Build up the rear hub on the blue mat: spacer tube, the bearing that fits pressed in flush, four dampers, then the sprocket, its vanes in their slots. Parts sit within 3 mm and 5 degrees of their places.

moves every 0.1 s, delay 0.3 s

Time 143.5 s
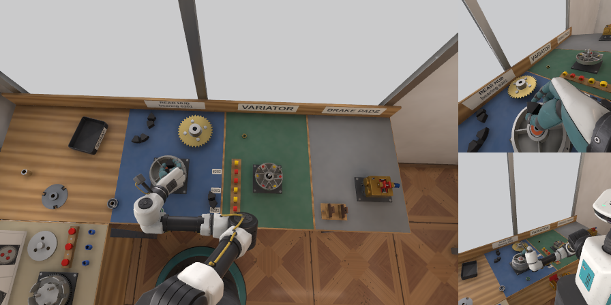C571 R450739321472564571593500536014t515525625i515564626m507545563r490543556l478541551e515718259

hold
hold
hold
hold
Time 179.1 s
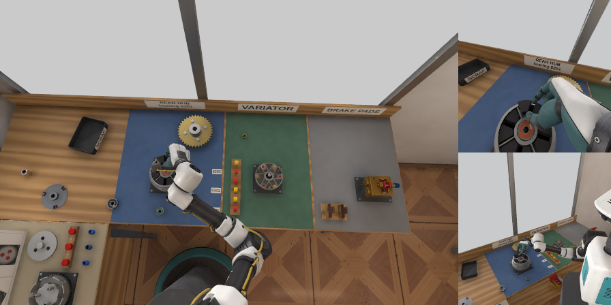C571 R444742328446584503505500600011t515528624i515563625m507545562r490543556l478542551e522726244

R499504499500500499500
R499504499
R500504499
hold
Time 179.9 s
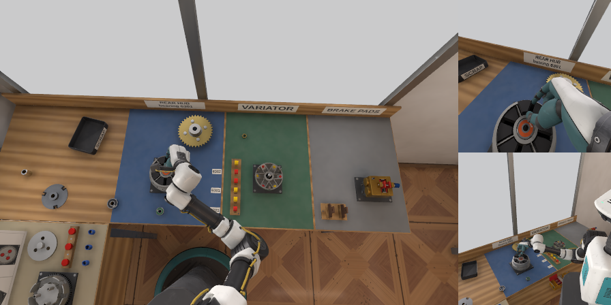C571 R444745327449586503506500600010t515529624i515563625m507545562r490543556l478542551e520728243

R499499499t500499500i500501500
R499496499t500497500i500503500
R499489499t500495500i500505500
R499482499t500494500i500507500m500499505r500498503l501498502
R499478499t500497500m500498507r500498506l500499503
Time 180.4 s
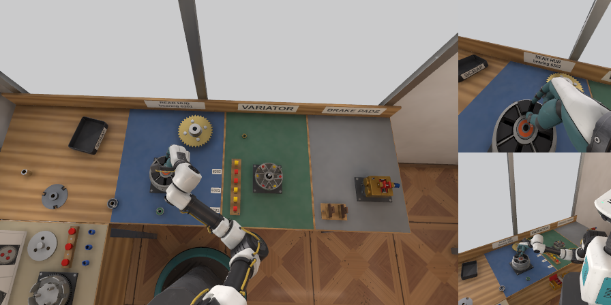C571 R444746327449586503506500600013t515527624i515564625m507545562r490543556l478542551e519728243

R499480499m500498507r500498506l501498505
R500486499m499500506r500500502l500499503
Rm499500505r500500502
R499498499m500500502r500500502l500500502
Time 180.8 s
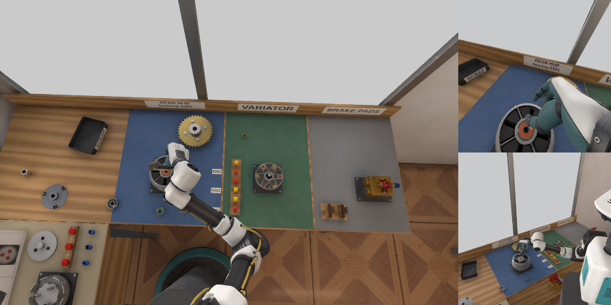C571 R444740327449586503506500600020t515522624i515571625m507544567r490541559l478541553e520726246

Rm500500502
Rr500500502
Rt500496501i500505501m500501505l500500502
Rt500486502i502515502m499505522r500499501
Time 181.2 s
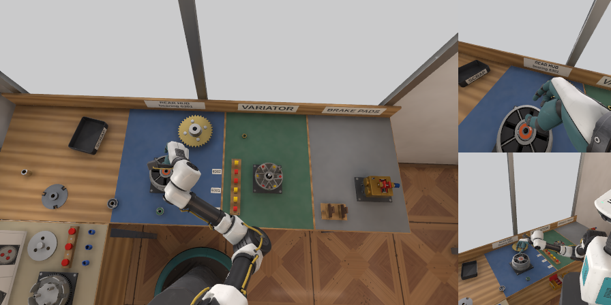C571 R444737327449586503506500600021t515522624i515572625m506543573r490541563l478540557e521725247

Rt500475501i505525501m498527543
Rt500472498i506523499m499551543r500500501
Rt500480497i506517497m501551525
Rm502536506
Ri502504499m501517500
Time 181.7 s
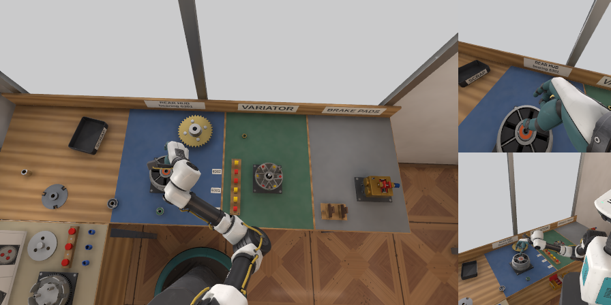C571 R444737327449586503506500600047t515508626i517589627m505550601r490540565l478540559e521725247

hold
R501499500t500505502i501494501m500493500
R508501507501500501500t500512501i500486501m500488500
R517504516t500512501i500486501m500488500
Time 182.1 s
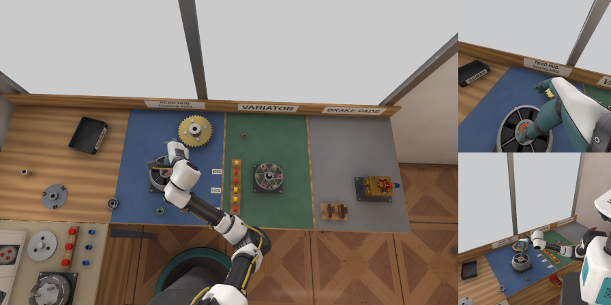C571 R444737327449586503506500600096t515488623i523605624m506604625r490540566l478540559e521725247

R526507525500500503500t500511501i500489500m500488500
R533510530500500504500t500506499i500496500m500495500
R536511533500500504500t500505499i500497500m500495500
R536510533501500504500t500498500i500499500
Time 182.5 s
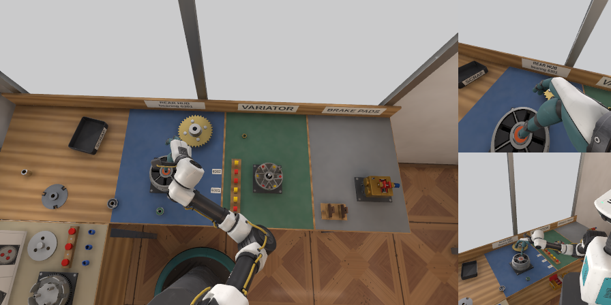C571 R448738331448585503506500600081t515497626i524592626m506594625r490540566l478540559e527721249

R535510533501501504500t500503500i500495499m500494499r500500498l501500499
R534510533501501503500t500502500i500499500m500499500r500500501l501499500
R532509530500500503500t500501499r500500501
R528508526500500503500t500502499r500500501l500500501
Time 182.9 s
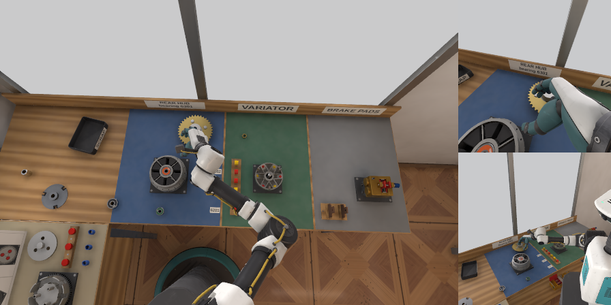C571 R462743344443582503505500600067t515504625i524587626m506587625r490540566l478540559e540706255

R522505520t500501500i500498500m500499500
R515504513501501501500i500501500m501500500
R508501507t500501500i500501500
Ri500501500m500501500
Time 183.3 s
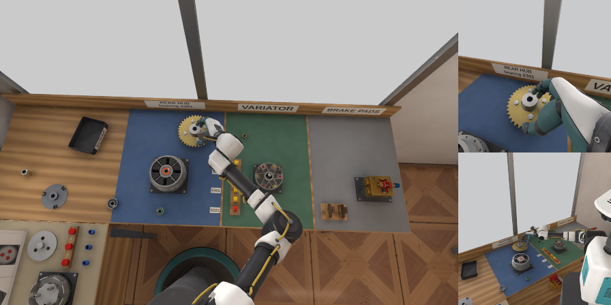C571 R475747357439579503505500600065t515506624i524586626m506586625r490540566l479539559e541701258

R499498499500500500500
hold
hold
R489503503
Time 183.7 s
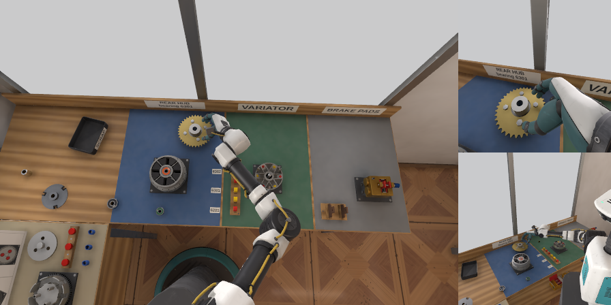C571 R480748361438578504506500600063t515508624i524586626m507585625r490540566l479539560e540701259

R479508506
R475510507
R480510505t500505500i500496500m500495500
R486509503
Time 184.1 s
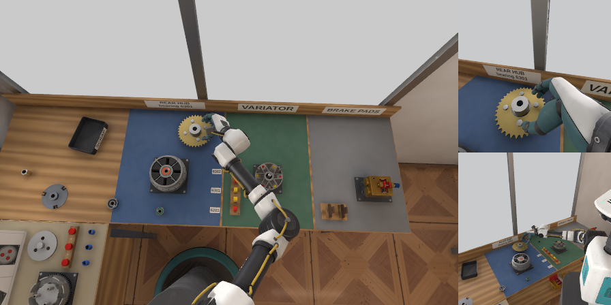C571 R479749362438578504506500600063t515508624i524586626m506586625r490540566l479539560e538703260

R492508501500500500500t500505500i500496500m500495500
R496505500t500504500i500495500m500495500
R499503499t500504500m500495500
Rt500504500i500495500m500495500
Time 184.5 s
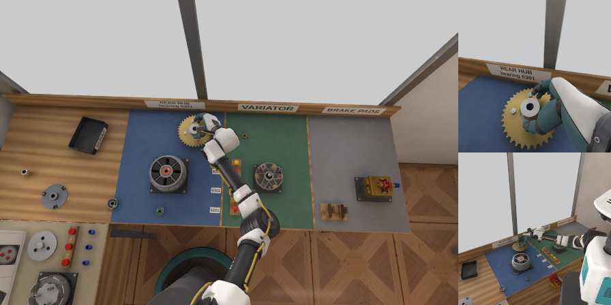C571 R470754364438578504506500600056t515511624i524583626m506582625r490540566l479539560e526711261

Rt500504500i500495500m500495500
Rt500499500i500494500m500495500
Ri500494500m500500499
Rt500507499i500496499m500496499
